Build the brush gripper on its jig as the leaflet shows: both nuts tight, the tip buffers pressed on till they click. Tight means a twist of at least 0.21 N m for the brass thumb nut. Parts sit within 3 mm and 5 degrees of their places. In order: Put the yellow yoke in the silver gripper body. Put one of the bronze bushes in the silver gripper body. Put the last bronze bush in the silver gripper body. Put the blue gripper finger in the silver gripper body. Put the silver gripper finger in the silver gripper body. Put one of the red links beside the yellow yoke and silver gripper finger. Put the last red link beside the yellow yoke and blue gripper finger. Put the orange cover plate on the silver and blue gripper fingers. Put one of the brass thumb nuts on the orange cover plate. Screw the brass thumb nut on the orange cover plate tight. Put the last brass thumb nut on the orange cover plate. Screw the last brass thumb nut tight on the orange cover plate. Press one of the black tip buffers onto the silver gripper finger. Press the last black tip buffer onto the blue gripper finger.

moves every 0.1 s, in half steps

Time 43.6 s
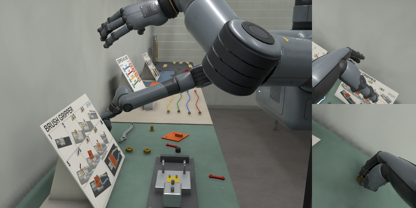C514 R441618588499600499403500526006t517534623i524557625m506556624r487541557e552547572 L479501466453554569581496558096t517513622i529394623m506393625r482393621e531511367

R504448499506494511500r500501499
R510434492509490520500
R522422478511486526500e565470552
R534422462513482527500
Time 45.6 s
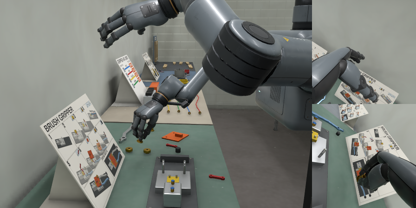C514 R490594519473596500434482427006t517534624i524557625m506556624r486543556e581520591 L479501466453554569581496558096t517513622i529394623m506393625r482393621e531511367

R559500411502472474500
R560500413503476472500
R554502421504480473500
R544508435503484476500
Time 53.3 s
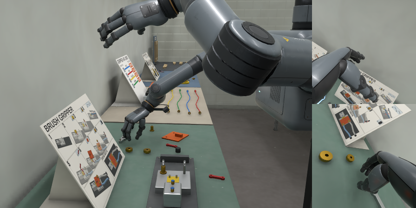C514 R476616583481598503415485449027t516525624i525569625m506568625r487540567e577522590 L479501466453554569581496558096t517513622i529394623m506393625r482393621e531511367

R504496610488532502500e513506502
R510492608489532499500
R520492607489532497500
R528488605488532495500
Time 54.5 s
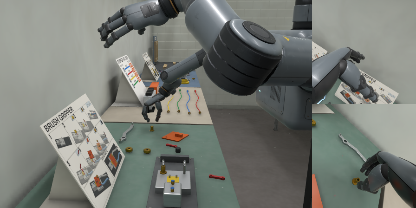C514 R499609630500600500400500501027t516525624i525569625m506568625r487540567e585514591 L479501466453554569581496558096t517513622i529394623m506393625r482393621e531511367

hold
hold
hold
hold
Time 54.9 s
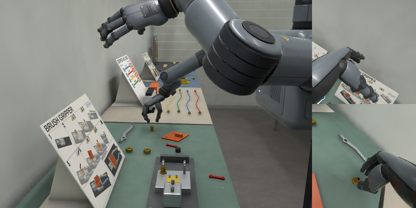C514 R499610630500600500400500501027t516525624i525569625m506568625r487540567e585515591 L479501466453554569581496558096t517513622i529394623m506393625r482393621e531511367

R500506500
R498514501
R497518499
R497520499
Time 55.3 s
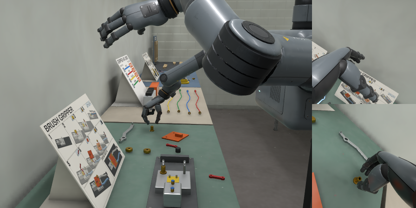C514 R498613630500600500400500500027t516525624i525569625m506568625r487540567e584517591 L479501466453554569581496558096t517513622i529394623m506393625r482393621e531511367

R500522500
R502520499
R502518499
R500516500
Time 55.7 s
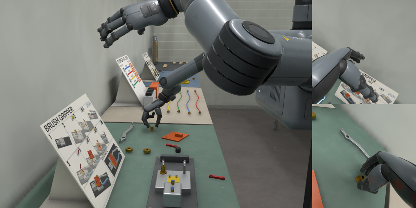C514 R498617630500600500400500501027t516525624i525569625m506568625r487540567e583520591 L479501466453554569581496558096t517513622i529394623m506393625r482393621e531511367

R500512500e489504499
R500508500e489500497
R498500501500500500500e498498501
hold
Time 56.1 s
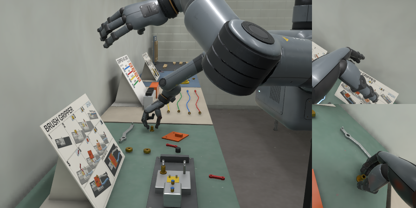C514 R498618630500600500400500501027t516525624i525569625m506568625r487540567e582521591 L479501466453554569581496558096t517513622i529394623m506393625r482393621e531511367

hold
Rt500505500i500497500m500497500
R500500500t500507500i499495500m500495500
Rt500507500i499495500m500495500
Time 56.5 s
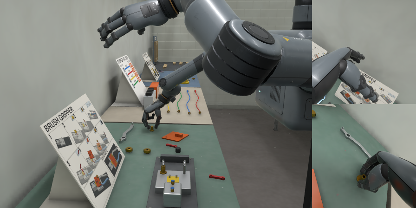C514 R498618630500600500400500501019t516530624i525565625m506565625r487540567e582521591 L479501466453554569581496558096t517513622i529394623m506393625r482393621e531511367

Rt500506500i499494500m500495500
Rt500505500i499494500m500495500
Rt500505500i499494500m500494500
Rt500506500i499494500m500494500
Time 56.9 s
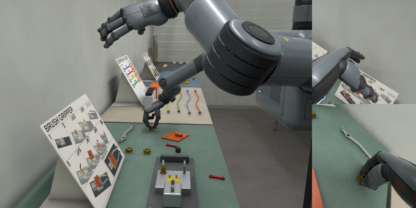C514 R498618630500600500400500501009t516534624i525559625m506559625r487540567e582521591 L479501466453554569581496558096t517513622i529394623m506393625r482393621e531511367

Rt501503499i500498499m500499499
Rt501508497i500496498m500498498r500500499
Rt502513495i500495497m500496497r500500497
Rt502515495i499493498m500494497
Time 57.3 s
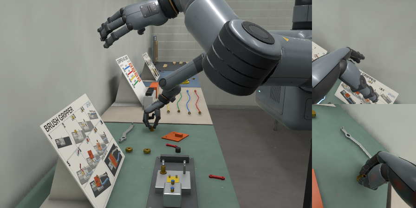C514 R498618630500600500400500501006t517537623i525559624m506559625r487540565e582521591 L479501466453554569581496558096t517513622i529394623m506393625r482393621e531511367

Rt501509497i500495498m500495498r500500497
Rr500500497
Rr500500497
Ri500495499r500500497
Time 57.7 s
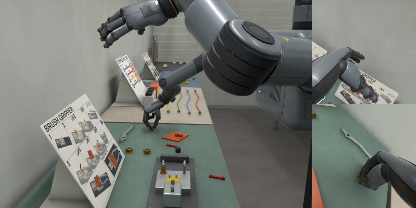C514 R498618630500600500400500501006t517536623i525558624m506559624r487540561e582521591 L479501466453554569581496558096t517513622i529394623m506393625r482393621e531511367

hold
Rr500501497
R500496500
R500484500
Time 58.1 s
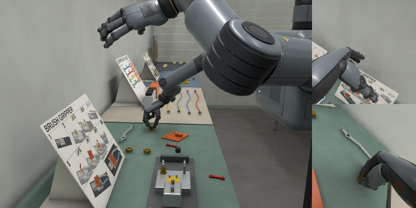C514 R498618630500600500400500501006t517536623i525558625m506559624r487541558e582521591 L479501466453554569581496558096t517513622i529394623m506393625r482393621e531511367

R499466498500498500500t500508497r500501499
R498444494500494500500
R493426485500488500500
R481420466500484500500
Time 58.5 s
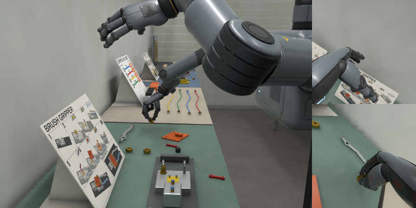C514 R497605628500600500400500494006t516536623i524558625m506559624r487542557e585514591 L479501466453554569581496558096t517513622i529394623m506393625r482393621e531511367

R469424443500480500500
R459444425500478500500
R453464412500476500500
R450482405497472499500
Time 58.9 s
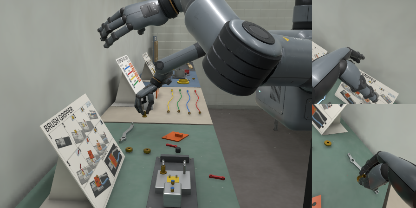C514 R488594611500600500403500478006t516536623i524558625m506559624r487542557e585508590 L479501466453554569581496558096t517513622i529394623m506393625r482393621e531511367

R451492402497468499500
R455498399498466501500
R458498398501464502500
R465498400501464502500
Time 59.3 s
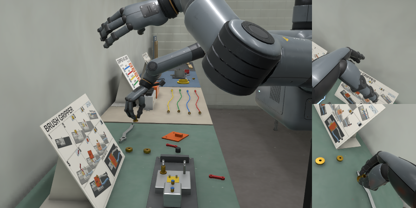C514 R478594589500600500412500453006t516536623i524558625m506559624r487542557e580513590 L479501466453555569581496558096t517513622i529394623m506393625r482393621e531511367

R471498404498462501500e466516492
R479498408498462501500e464516493
R483498409500462500500
R494500411500462500500t501510497i500495498m500495498r500501499
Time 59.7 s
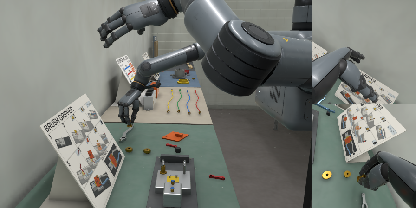C514 R474594569500600500428500430006t516536623i524558625m506559624r487542557e573517589 L479501466453554569581496558096t517513622i529394623m506393625r482393621e531511367

R499498412498462501500
R507498412498462501500
R513498416500462500500
R521498415500462500500
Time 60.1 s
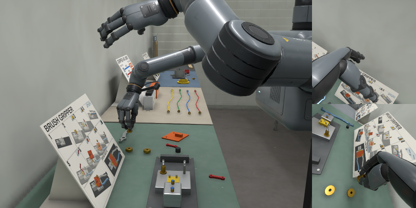C514 R476594551500600500451500413006t516536623i524558624m506559624r486543556e568521587 L479501466453554569581496558096t517513622i529394623m506393625r482393621e531511367

R529498415498462501500
R540498416498462501500
R548498415500462500500e491498497
R557498416500464500500
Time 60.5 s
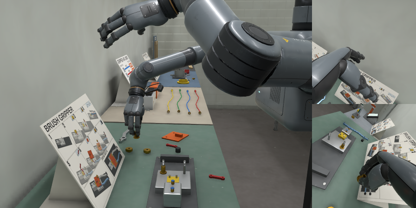C514 R484594532499600500477500403006t516536623i524558624m506559624r486543556e566522586 L479501466453555569581496558096t517513622i529394623m506393625r482393621e530511367

R563498416497464499500
R570498418497466499500t501511497i500494498m500494497
R573500422500468500500
R578500424500470500500t501512496
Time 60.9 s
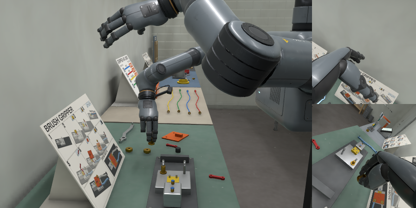C514 R497594516500600500499500400006t516536623i524558624m506559624r486543556e565522586 L479501466453554569581496558096t517513622i529394623m506393625r482393621e530511367

R581498425499474498500
R582498429499478498500
R581500434498478501500e497500499
R575504440498482501500
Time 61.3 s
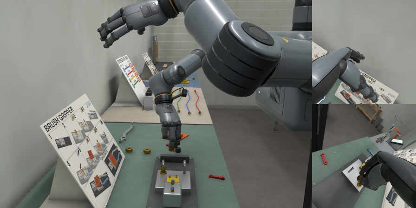C514 R517594499500600500520500402005t516537623i524558624m506559624r486543556e565523586 L479501466453554569581496558096t517513622i529394623m506393625r482393621e530511367

R564508450500486500500
R544516467499490498500
R522518482
R506514494500498500500
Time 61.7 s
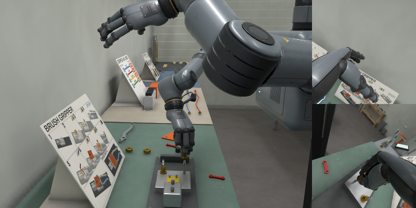C514 R525598493500600500525500403005t516537623i524558624m506559624r486543556e564526585 L479501466453554569581496558096t517513622i529394623m506393625r482393621e531511367

hold
R500500500
hold
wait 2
R498502501497500499500
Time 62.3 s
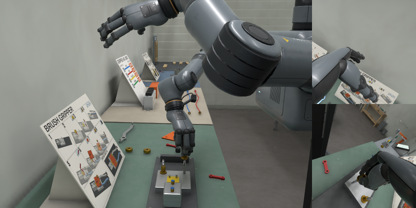C514 R525598493500600500526500403005t516537623i524558624m506559624r486543556e564526585 L479501466453554569581496558096t517513622i529394623m506393625r482393621e531511367

R499506503496500495500
R501508502496502495500
R501506502496502495500
hold
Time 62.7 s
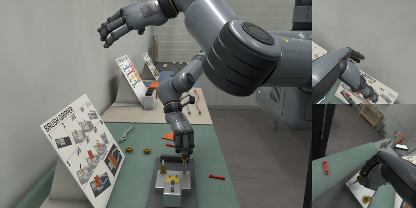C514 R525599493504600497524496403005t516537623i524558624m506559624r486543556e564527585 L479501466453554569581496558096t517513622i529394623m506393625r482393621e531511367

R500500500
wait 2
R500502500
hold
R500502500
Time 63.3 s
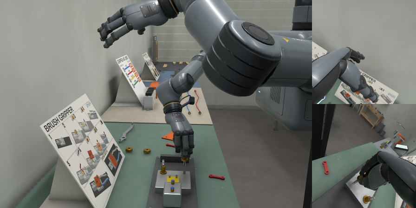C514 R525600493504600497524496403005t516537623i524558624m506559624r486543556e564527585 L479501466453554569581496558096t517513622i529394623m506393625r482393621e531511367

R500502500503498501500
R502504499
R502504499500500500500
R500504500
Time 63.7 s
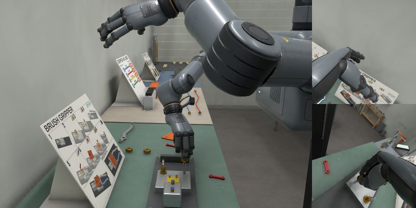C514 R525601493504600498525497403005t516537623i524558624m506559624r486543556e564528585 L479501466453554569581496558096t517513622i529394623m506393625r482393621e531511367

R500504500
R500506500
R500510500
R500516500
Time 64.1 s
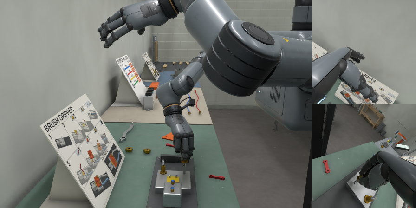C514 R525602493504600498525497403005t516537623i524558624m506559624r486543556e563529584 L479501466453554569581496558096t517513622i529394623m506393625r482393621e530511367

R500518500
R502522499
R502524499
R500524500
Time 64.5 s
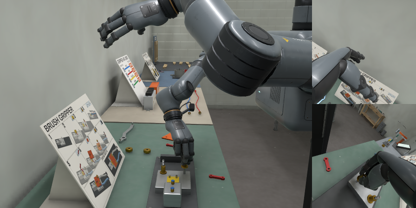C514 R525607493504600498525497403005t516537623i524558624m506559624r486543556e563531584 L479501466453554569581496558096t517513622i529394623m506393625r482393621e530511367

R500522500
R500520500
R502516499
R502512499
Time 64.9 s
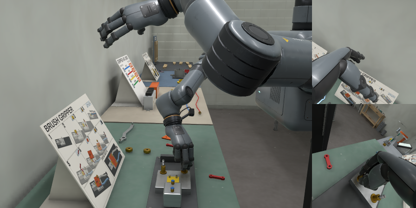C514 R525611493504600498525497403005t516536623i524558624m506559624r486543556e563534583 L479501466453554569581496558096t517513622i529394623m506393625r482393621e530511367

R500508500
hold
hold
hold
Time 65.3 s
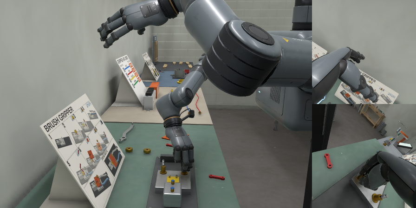C514 R525612493504600498525497403006t516536623i524558624m506559624r486543556e563534583 L479501466453554569581496558096t517513622i529394623m506393625r482393621e530511367

R500500500t500506499i500497499m500497499
Rt501500500i500499500m500499500
Rt500499500i500501500m500501500
Rt500499500i500502500m500502500
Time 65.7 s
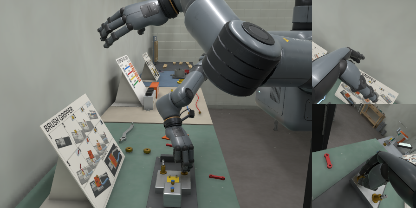C514 R525612493504600498525497403009t517534624i525559625m506560625r486543556e563535583 L479501466453554569581496558096t517513622i529394623m506393625r482393621e531511367

Rt500499500i500503500m500503500
Rt500498500i500503500m500503500
Rt500494500i500505500m500505500r500499504
Rt500495500m500503500r500497506
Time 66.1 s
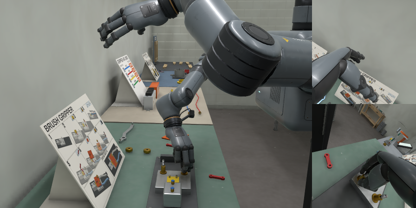C514 R525612493504600498525497403017t516531624i525563625m506564625r487542558e563535583 L479501466453554569581496558096t517513622i529394623m506393625r482393621e531511367

Rr500497507
Rr500499505
Rr500500504
hold
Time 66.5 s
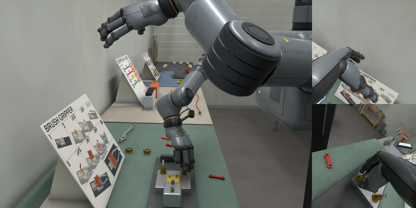C514 R525612493504600498525497403020t516529624i525565625m506565625r487540565e563534583 L479501466453554569581496558096t517513622i529394623m506393625r482393621e531511367

Rr500500502
hold
hold
R500482500
R499462498t500497500i500502500m500502500
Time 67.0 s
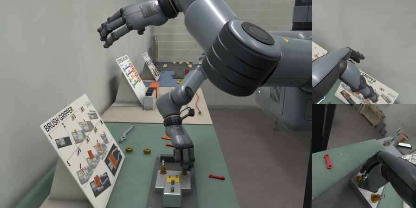C514 R524610493503600498525497403020t516529624i525565625m506565625r487540567e563534583 L479501466453554569581496558096t517513622i529394623m506393625r482393621e531511367

R493448492497500505500t500495500i500505500m500505500e499470504
R484446484497502511500m500504500
R465460465494502521500
R449482447491502530500
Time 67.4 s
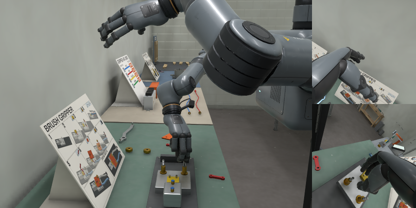C514 R519600488492600494524497403029t516524624i526570625m506569625r487540567e562529584 L479501466453554569581496558096t517513622i529394623m506393625r482393621e531511367

R440494431485504532500
R437500424485506530500
R439502417485506524500
R446500412487506517500
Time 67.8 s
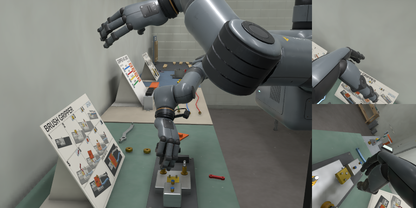C514 R505600471473595485522491403029t516524624i526570625m506569625r487540567e555539577 L479501466453554569581496558096t517513622i529394623m506393625r482393621e531511367

R453500406489506510500
R462500401490506503500
R470500396491506499500
R481500395494506494500
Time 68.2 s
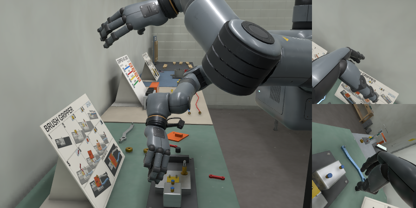C514 R497600450472594480518485403029t516524624i526570625m506569625r487540567e544549563 L479501466453555569581496558096t517513622i529394623m506393625r482393621e531511367

R490504392501506485500
R495510394508506479500
R498524402515504476500
R499538418521504474500
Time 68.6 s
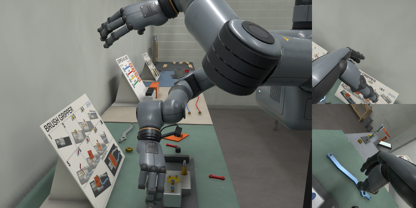C514 R496604428487598488512490401029t516524624i526570625m506569625r487540567e533553541 L479501466453554569581496558096t517513622i529394623m506393625r482393621e531511367

R500544443520504477500
R501546470517502480500
R501538489511500488500
R501528497506500494500
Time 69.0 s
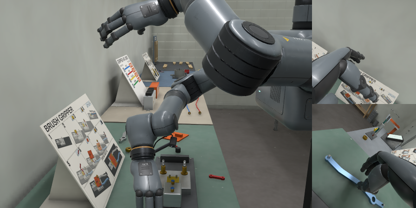C514 R496613423500600499510499401029t516524624i526570625m506569625r487540567e529553526 L479501466453554569581496558096t517513622i529394623m506393625r482393621e531511367

R502516499e498498494
hold
hold
hold
R498504501
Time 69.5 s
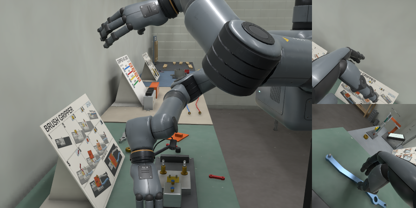C514 R496614423501600500510500400029t516524624i526570625m506569625r487540567e529553525 L479501466453554569581496558096t517513622i529394623m506393625r482393621e531511367

R496512499
R497518499500502500500
R497520499
R498520501
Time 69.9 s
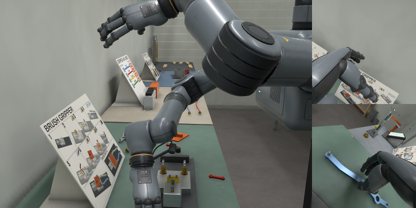C514 R495618422501600500509500400029t516524624i526570625m506569625r487540567e530554524 L479501466453554569581496558096t517513622i529394623m506393625r482393621e531511367

R500520500
R500518500
R500514500
R500510500
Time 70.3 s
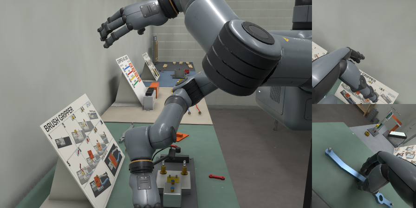C514 R495621423501600500509500400029t516524624i526570625m506569625r487540567e530556523 L479501466453554569581496558096t517513622i529394623m506393625r482393621e531511367

R502506499
R502504499
hold
hold
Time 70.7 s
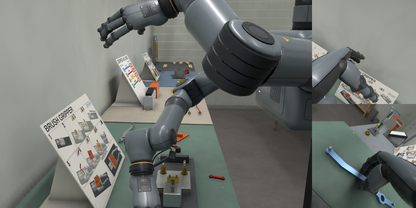C514 R495623422501600500509500400029t516524624i526570625m506569625r487540567e531556523 L479501466453554569581496558096t517513622i529394623m506393625r482393621e531511367

Rt500504500i500497500m500497500
Rt500506500i500495500m500495500
Ri500495500m500495500
Rt500505500i499495500m500495500
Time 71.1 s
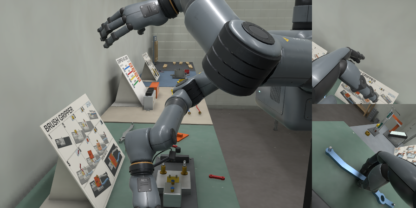C514 R495622422501600500509500400019t516529624i525565625m506565625r487540567e531556523 L479501466453554569581496558096t517513622i529394623m506393625r482393621e531511367

Rt500504500i499495500m500495500
Rt500504500i499495500m500495500
Rt500499500i499494500m500495500
Rt501501500i500499500m500499500
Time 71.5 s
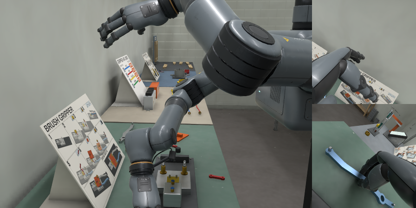C514 R495622422501600500509500400014t516530624i525560625m506560625r487540567e531556523 L479501466453554569581496558096t517513622i529394623m506393625r482393621e531511367

Rt502512496i500495498m500495497r500500499
R501500502t503524491i499491496m500491495r500500497
Rt503530488i499487495m500488494
Rm500487494r500500497
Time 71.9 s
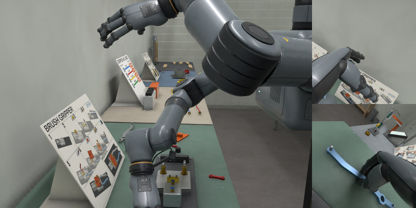C514 R495623423501600500509500400010t517533623i525560625m506560624r487540564e531556523 L479501466453554569581496558096t517513622i529394623m506393625r482393621e531511367

Rt503527489i499486495r500500497
Rr500500497
Rr500500497
hold
Rr500501497
